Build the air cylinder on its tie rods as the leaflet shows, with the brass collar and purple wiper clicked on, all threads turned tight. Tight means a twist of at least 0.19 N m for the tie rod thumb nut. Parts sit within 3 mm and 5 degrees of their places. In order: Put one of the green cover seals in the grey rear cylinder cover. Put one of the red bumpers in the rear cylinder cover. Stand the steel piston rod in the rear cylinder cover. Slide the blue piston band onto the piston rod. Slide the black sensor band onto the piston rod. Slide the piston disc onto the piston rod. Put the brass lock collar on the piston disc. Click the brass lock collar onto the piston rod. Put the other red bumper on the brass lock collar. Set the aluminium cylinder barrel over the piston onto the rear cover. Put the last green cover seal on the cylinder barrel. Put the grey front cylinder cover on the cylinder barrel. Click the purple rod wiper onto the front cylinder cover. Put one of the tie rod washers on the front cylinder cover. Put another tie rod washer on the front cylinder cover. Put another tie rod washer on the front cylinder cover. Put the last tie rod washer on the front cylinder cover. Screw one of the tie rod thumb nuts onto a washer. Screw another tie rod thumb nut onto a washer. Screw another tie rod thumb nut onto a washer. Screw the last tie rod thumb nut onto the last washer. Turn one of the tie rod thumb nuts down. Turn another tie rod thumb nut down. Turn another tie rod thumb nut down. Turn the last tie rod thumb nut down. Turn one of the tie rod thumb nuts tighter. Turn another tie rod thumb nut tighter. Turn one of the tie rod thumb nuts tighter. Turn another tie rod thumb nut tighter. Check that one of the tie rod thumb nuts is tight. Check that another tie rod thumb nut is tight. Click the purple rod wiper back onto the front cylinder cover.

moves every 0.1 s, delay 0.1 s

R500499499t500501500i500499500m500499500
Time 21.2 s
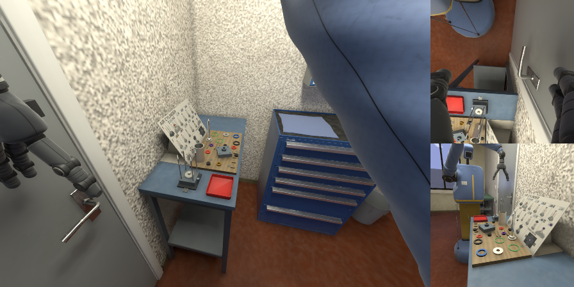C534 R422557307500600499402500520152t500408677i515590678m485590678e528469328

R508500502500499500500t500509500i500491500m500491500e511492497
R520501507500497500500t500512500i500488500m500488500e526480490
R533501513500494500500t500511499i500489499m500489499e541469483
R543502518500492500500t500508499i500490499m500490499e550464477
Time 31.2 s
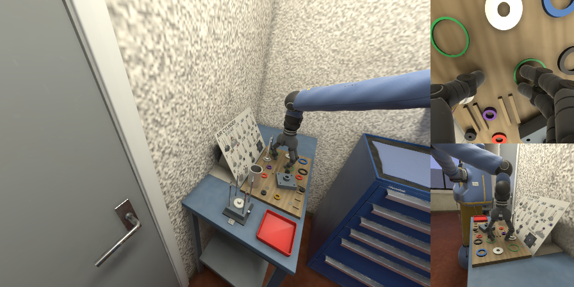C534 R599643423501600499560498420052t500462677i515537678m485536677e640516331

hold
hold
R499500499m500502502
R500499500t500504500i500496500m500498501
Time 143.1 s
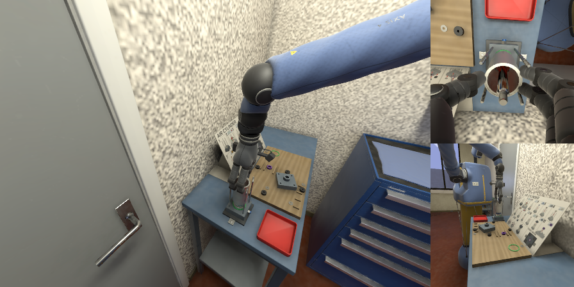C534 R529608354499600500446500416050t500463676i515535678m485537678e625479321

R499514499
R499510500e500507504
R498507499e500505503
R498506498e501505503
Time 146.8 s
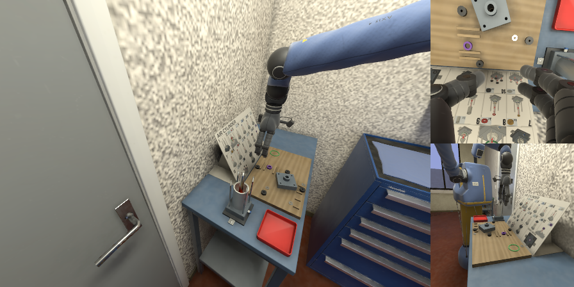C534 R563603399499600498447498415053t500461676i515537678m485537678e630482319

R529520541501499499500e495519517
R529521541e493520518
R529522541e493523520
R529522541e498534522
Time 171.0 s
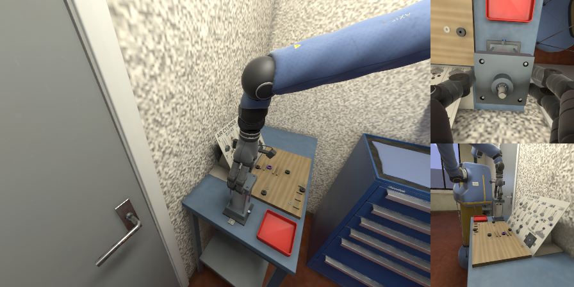C534 R529604353500600500446500416078t500450676i515550678m485550678e627481322

R498499499
R498501499
R498502499
R498504499
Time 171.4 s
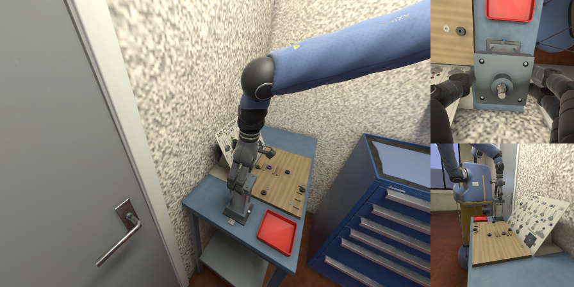C534 R529605353500600500447500415078t500450676i515550678m485550678e626482322

R498505499499500500500
hold
R499503499
hold
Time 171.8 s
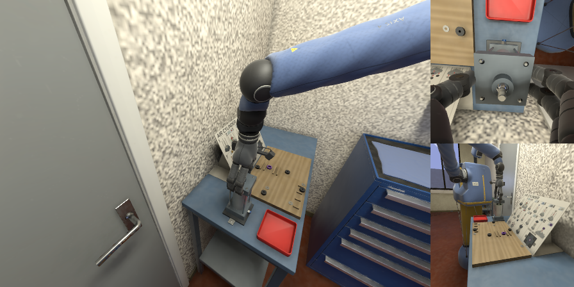C534 R529606353501600500447500415078t500450676i515550678m485550678e626483323

hold
hold
hold
R499497499
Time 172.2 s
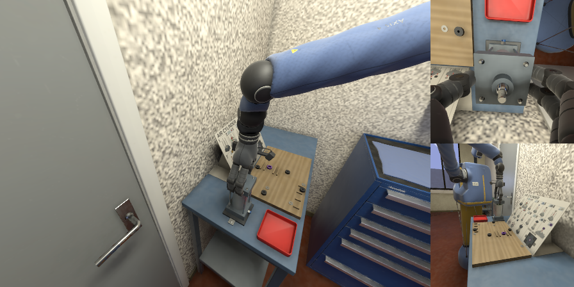C534 R529606353500600500447500415078t500450676i515550678m485550678e626483323

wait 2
R499501499
R499505499
R498507499
R498506499e500504503
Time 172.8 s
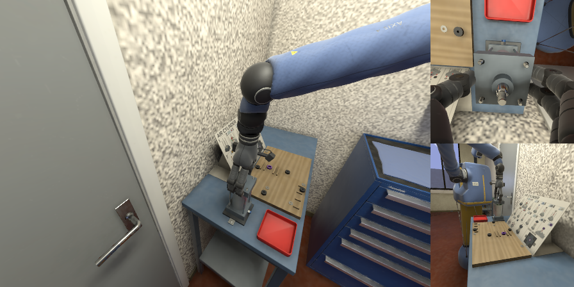C534 R529608353500600500447500415078t500450676i515550678m485550678e626484324

R499503499e501502501
Re502501500
hold
hold
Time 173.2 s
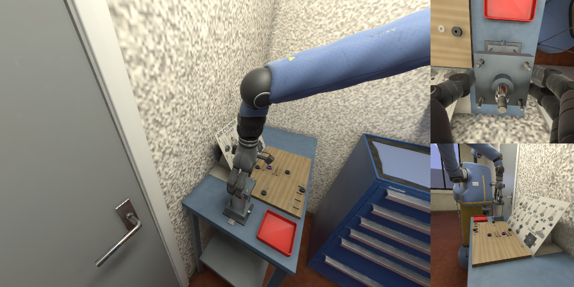C534 R529610353500600499447500415078t500450676i515550678m485550678e626485325

R498500499t500520497i500484498m500484498
Rt500507500i500494500m500494500
Rt500499500i500501500m500501500
Rt500498500i500502500m500502500
Rt500498500i500503500m500503500
Rt500497500i500504500m500504500
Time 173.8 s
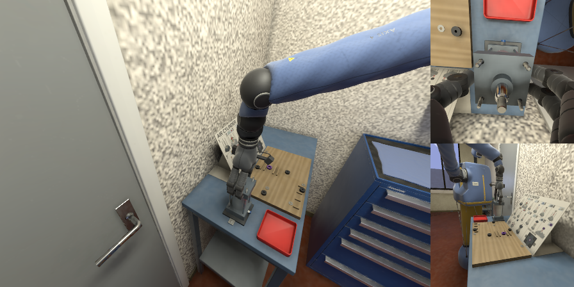C534 R529610353500600500447500415083t500447676i515552678m485552678e626485325

Rt500494500i500505500m500505500
Rt500495500i500503500m500503500
Rt500498500
hold
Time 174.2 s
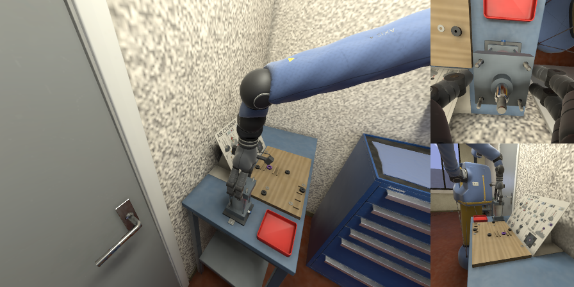C534 R529610353500600500447500415092t500442676i515556678m485556678e626485325

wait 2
R499487499
R499473499
R499461499e503480482
R499458499e502478480
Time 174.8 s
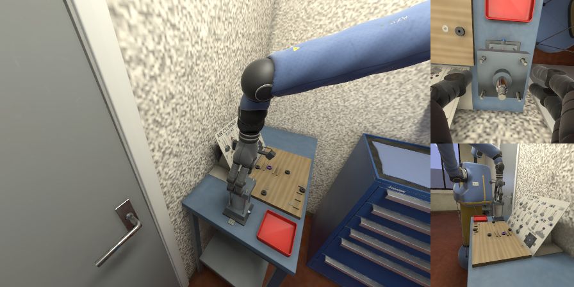C534 R529603353500600500447500415092t500442676i515556678m485556678e627482322

R498462499e502482483
R498472499e502488489
R499485500
hold
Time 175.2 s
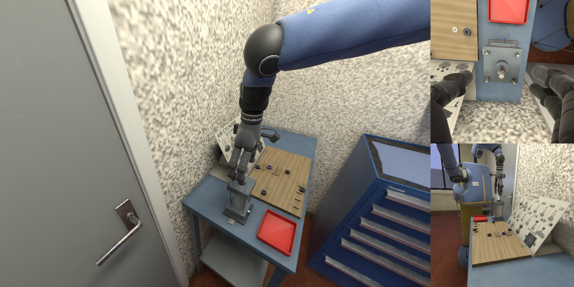C534 R529589353500600500447500415092t500442676i515556678m485556678e627473315

hold
hold
hold
Rt500495502i500505501m500505501
Rt500488503i500516502m500516502
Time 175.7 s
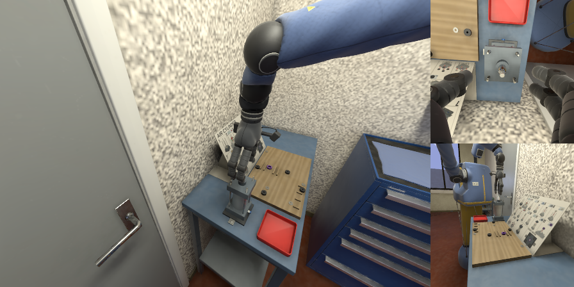C534 R529589353500600500447500415094t500441677i515557678m485557678e627473315

Rt500473502i500522502m500522502
Rt500475500i500527499m500527499
Rt500482497i500519498m500519498
Rt500491497
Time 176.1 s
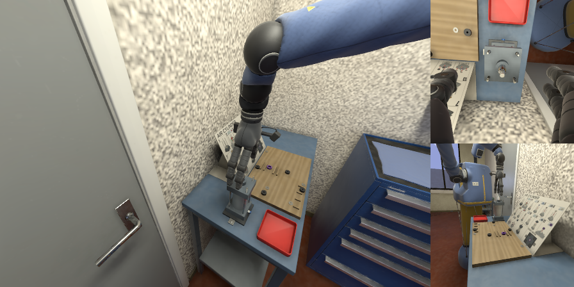C534 R529589353500600500447500415149t500414679i515585680m485584680e627473315

Rt500496498m500503499
hold
R499497499t500504500i500496500m500496500
R501486502t500512500i500488500m500488500
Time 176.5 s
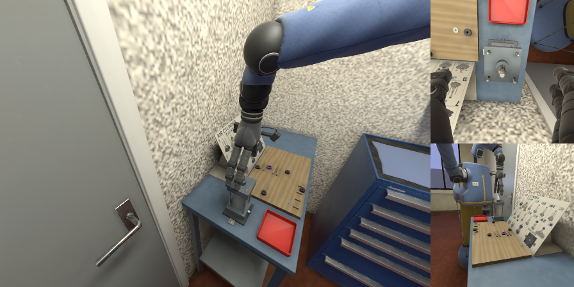C534 R529589353500600500447500415152t500410677i515589679m485589678e627473315

R506476508500499500500t500512500m500489500
R516480520500498500500t500510499i500490499m500490499e507492487
R526493532500498500500t500507499i500490499m500490499e503487485
R531508538500498499500t500506500i500489500m500489500e503494492
